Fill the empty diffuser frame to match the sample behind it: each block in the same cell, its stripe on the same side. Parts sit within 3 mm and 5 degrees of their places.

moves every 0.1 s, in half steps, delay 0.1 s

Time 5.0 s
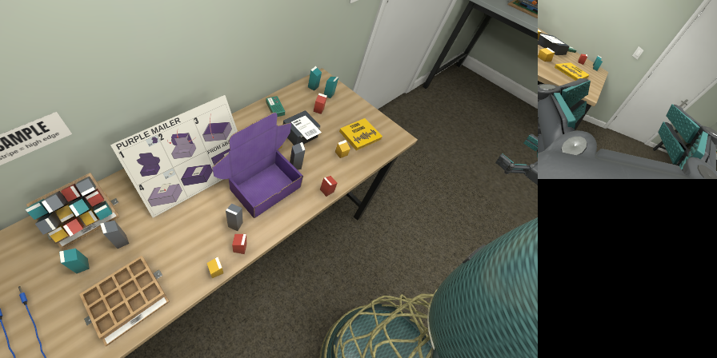C555 R723709433451508587581468548112e762590418

hold
B500500502
B500500508
B500500516
R498500500 B500500524
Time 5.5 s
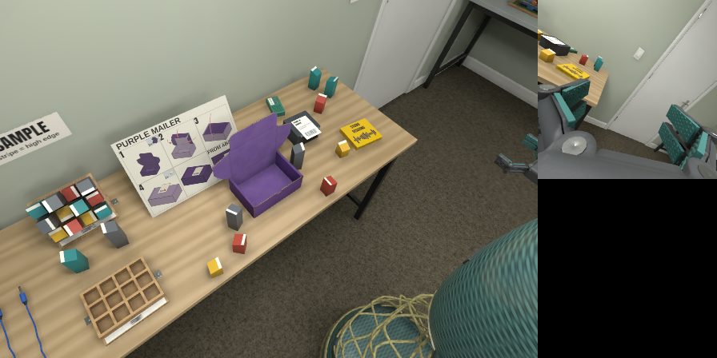C555 R720709434450508586581468550112e761590419

R496500500 B500500531
B500500539
B500500546
R496498500 B500500553
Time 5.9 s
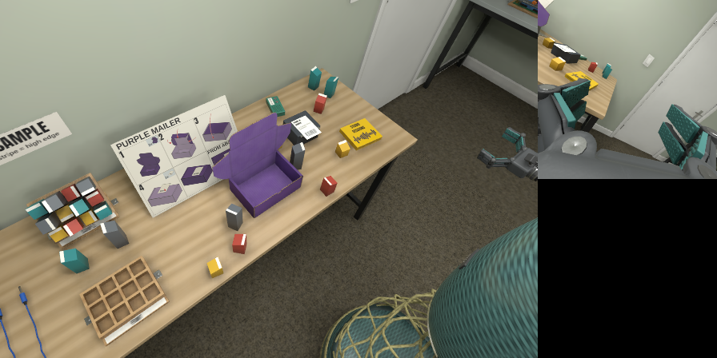C555 R704709440441508581575468558112e748590429

B500500558
B500500564
B500500570
B500500574
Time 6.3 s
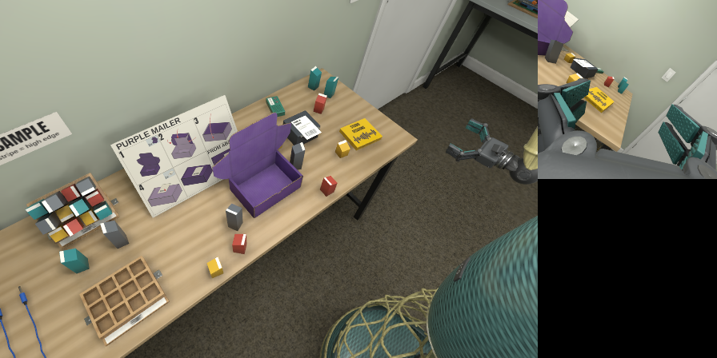C555 R673709446428508569563468570112e720590443

R498498498 B500500577
B500500579
B500500582
B500500583
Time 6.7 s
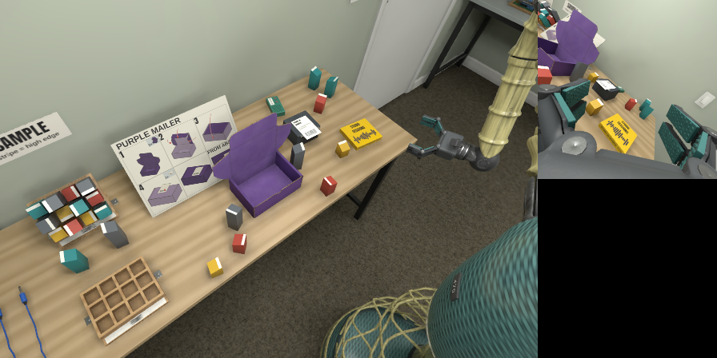C555 R634709446414508550545468583112e681590453

B500500584
B500500584
B500500583
B500500581
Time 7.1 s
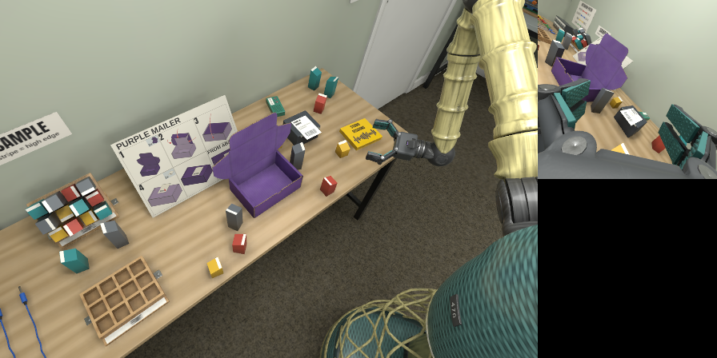C555 R592709436404508527523468592112e636590455

B500500578
B500500575
B500500572
B500500567
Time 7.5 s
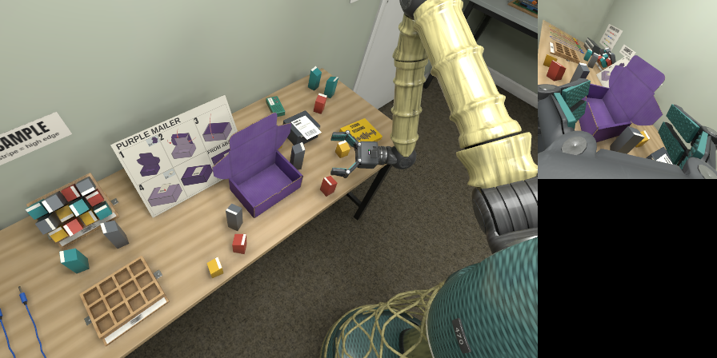C555 R557709417400508504501468595112e595590446

B500500561
B500500555
B500500549
R502500500 B500500542
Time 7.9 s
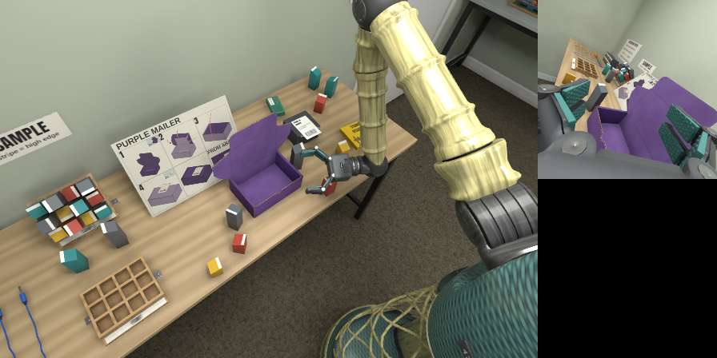C555 R534709398401508486484468593112e565590432

B500500535
B500500527
R504498500 B500500520
B500500512
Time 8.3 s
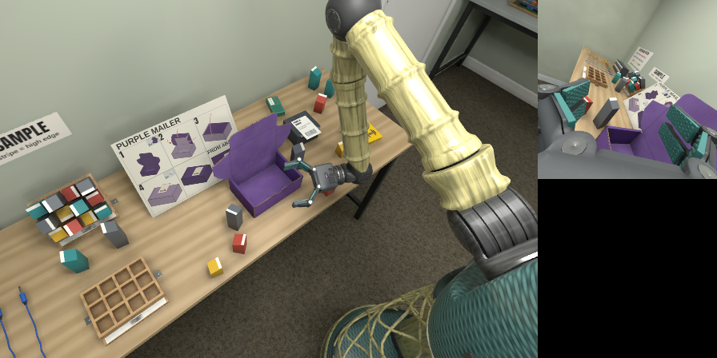C555 R523709386403508477475468591112e549590421

R502498502 B502500504
B511500500
R500500500 B524500499
B538500499
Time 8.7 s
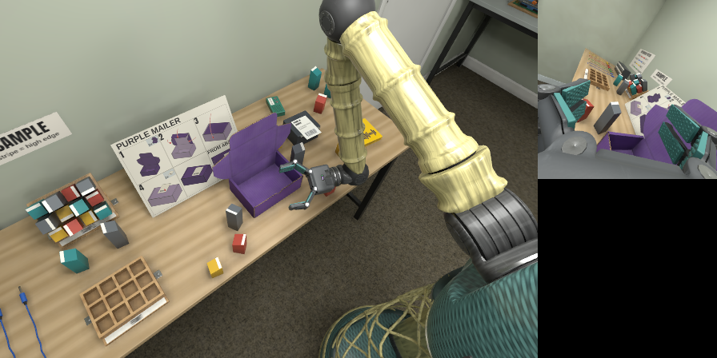C555 R520708383403507475474468591112e544590418

B549500499
B555500499
B556500499
B553500499
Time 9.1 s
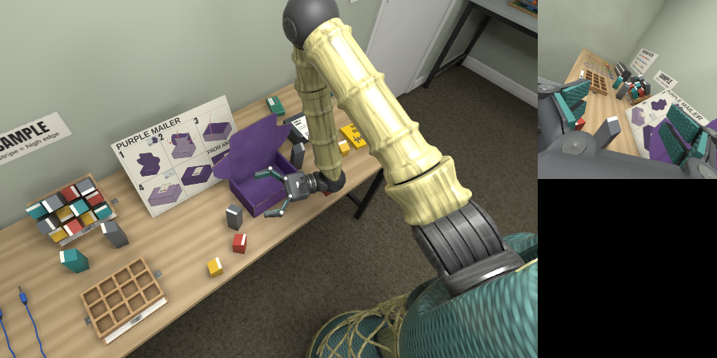C555 R501709377403508475474468591112e526590411

B545500500
B533500500
B519500500
B507500498
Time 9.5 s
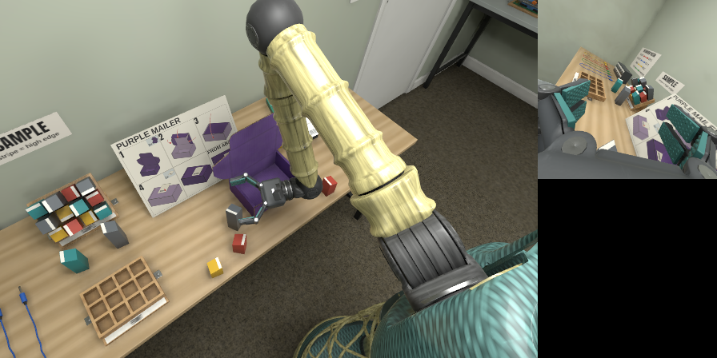C555 R482709370403508476474468591112e508590405

B501500492
B499500484
B499500475
B500500467
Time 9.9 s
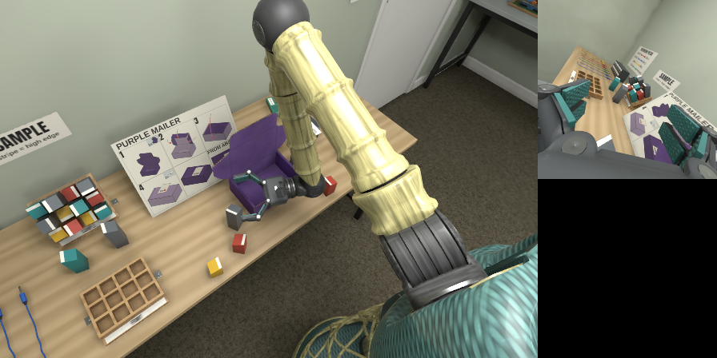C555 R486709374403508479477468592112e510590407

R504498502 B500500459
B499500451
B499500444
B500500439
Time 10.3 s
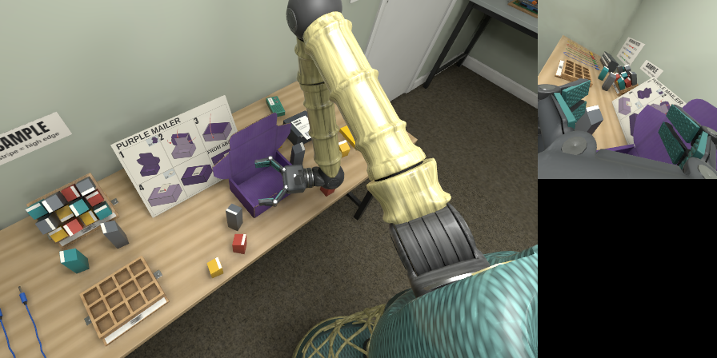C555 R502709390401508492490468594112e528590418

B500500433
R500500500 B500500428
B500500424
B500500421
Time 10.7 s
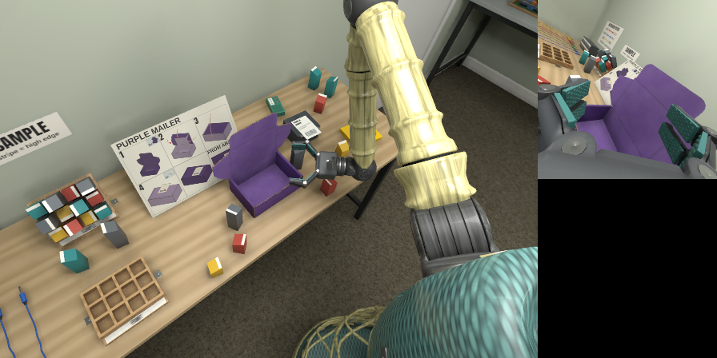C555 R531709411401508512509468594112e560590432

R502498498 B500500419
B500500418
B500500417
B500500417
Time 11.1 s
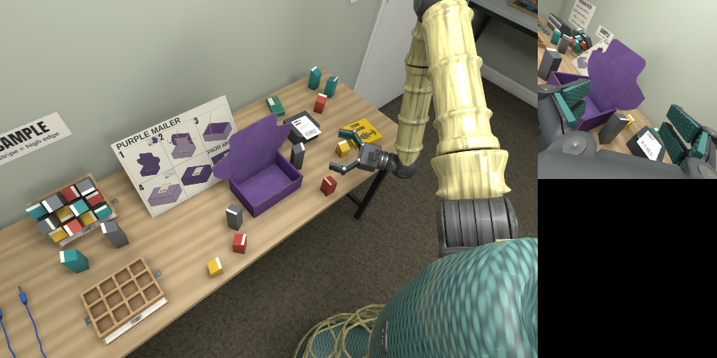C555 R569709427407508536532468589112e603590440

B500500418
B500500419
B500500423
B500500426
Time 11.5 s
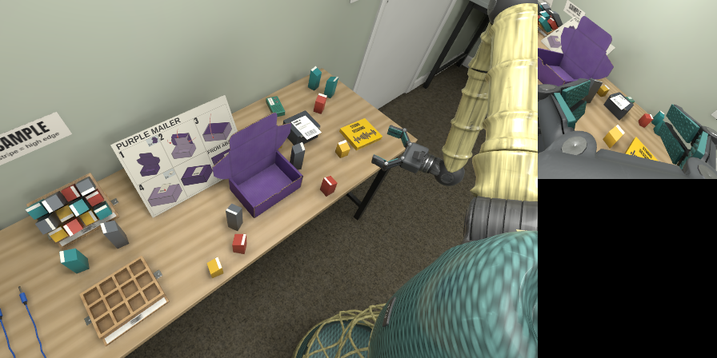C555 R610709433418508557552468579112e646590438

B500500431
B500500437
B500500443
R496500498 B500500449
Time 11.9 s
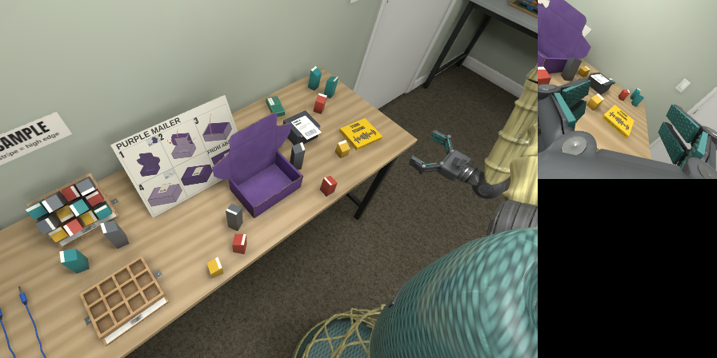C555 R644709430432508573567468567112e682590427

B500500456
B500500464
R498498500 B500500472
R496498500 B500500480
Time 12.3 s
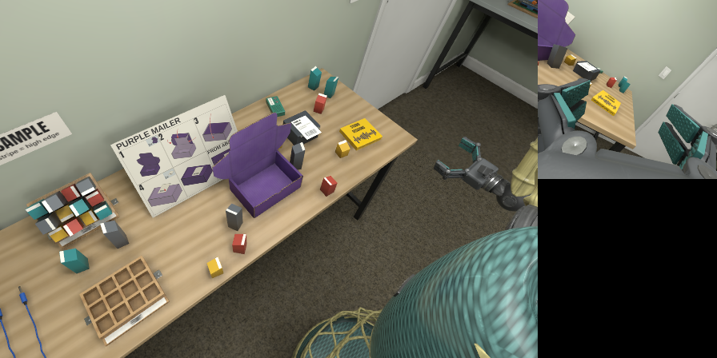C555 R663709426440508580574468559112e704590417

B500500489
R496500500
hold
hold
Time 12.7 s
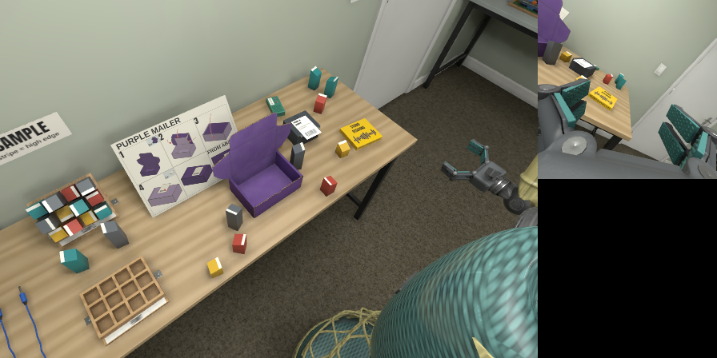C555 R669709424444508582577468556112e710590413

hold
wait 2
R496500502
R490502505500498500500
R486504507500496502500
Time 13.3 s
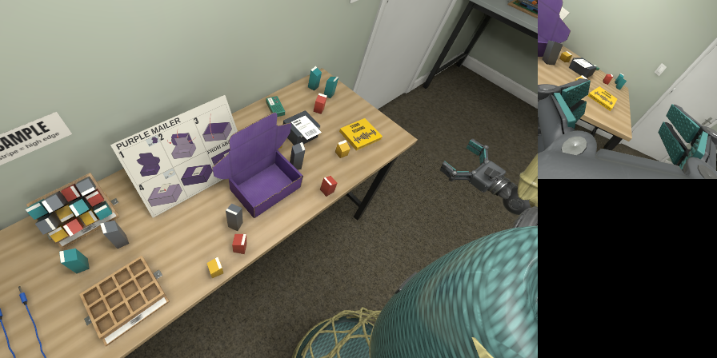C555 R669709424444508582577468556112e710590413

R485506509500496502500e496508506
R479508511500496502500e495510508
R473510514498494502500e494510506
R471510518498494504500e496508506
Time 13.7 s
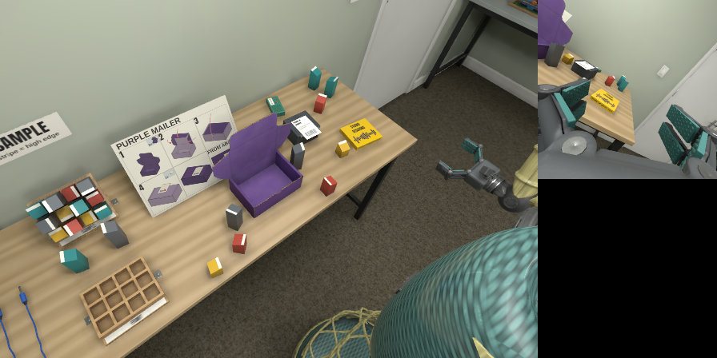C555 R665710426441507581575469558112e709592414

R467512520500492504500e495512510
R461514523500492504500e493516512
R456514525498492504500e493514511
R452512527498490504500e493516509
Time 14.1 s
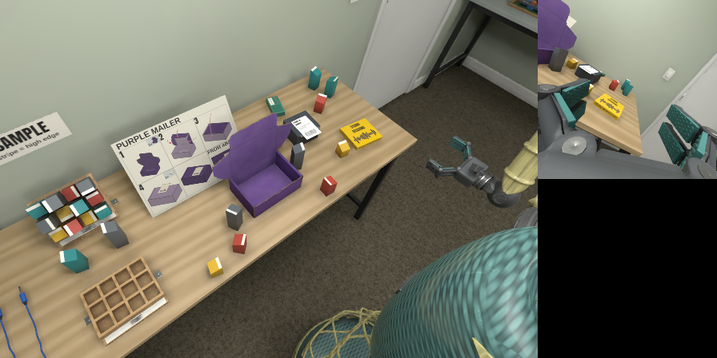C555 R658713431437505577573471562112e709595416

R448512527500490506500e493516512
R442512530500490506500e491518515
R438510532498490506500e491518513
R434508536500488506500e493518512
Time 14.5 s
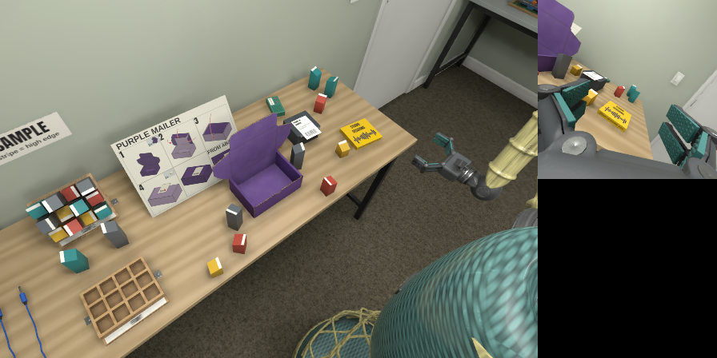C555 R646716437431502573570475567112e707599419

R432508536500488506500e491520513
R428504539500490506500e491520513
R424500539500490506500e491520513
R421496541500490506500e491522513
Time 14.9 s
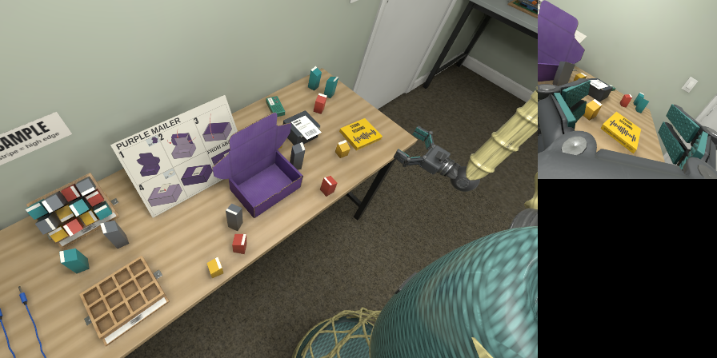C555 R632718446426498567566478572112e706604421

R421496543500490506500e489524513
R419496543500490506500e491524513
R417496546498490502500e491526511
R417500546498490498500e487520513
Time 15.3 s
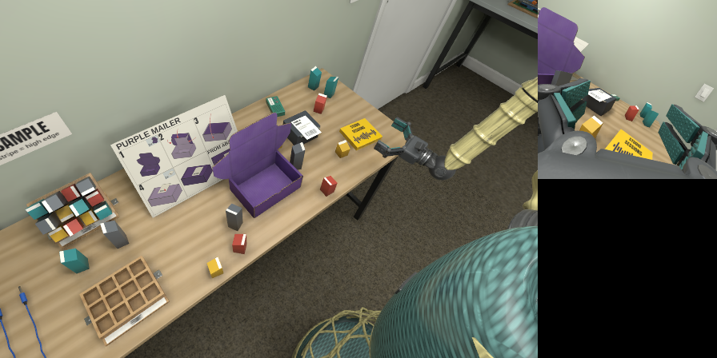C555 R614717455421493561561481577112e705610424

R419506545498490496500e489524513
R419512543497490492500e489528513
R421516543497492488500e487526513
R423516545497492486500e485526513
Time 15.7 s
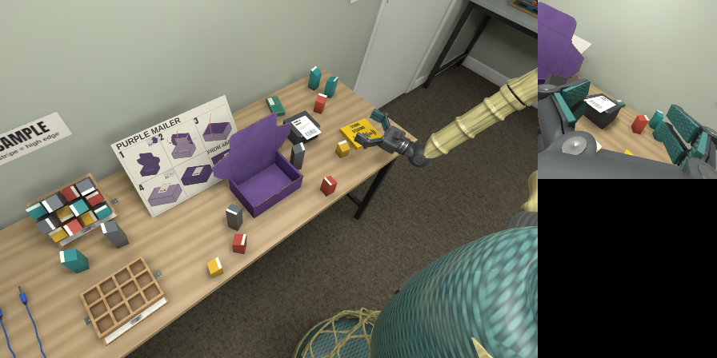C555 R596719466417495556556481581112e703617427

R425516545495492486500e489528511
R427514545495494486500e489530511
R433510546495494484500e491530509
R437506548493494484500e494530506
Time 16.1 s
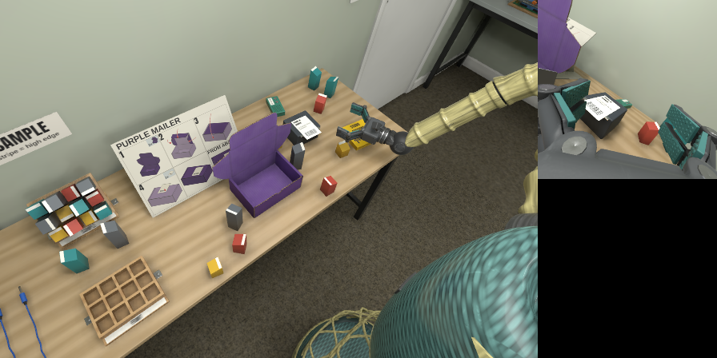C555 R580722476414504551550478584112e699624430

R443502548493496486500e500532504
R447500550493498488500e500534504
R453498549493498488500e498534504
R459496549493498488500e496532504
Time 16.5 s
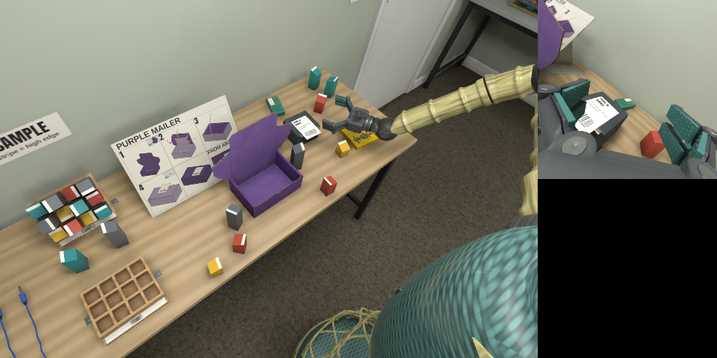C555 R567723487413514548545478587112e698631431

R465494550493500488500e500532502
R471492550493500488500e498530502
R477490550491500489500e498530502
R483488551491502489500e500528502
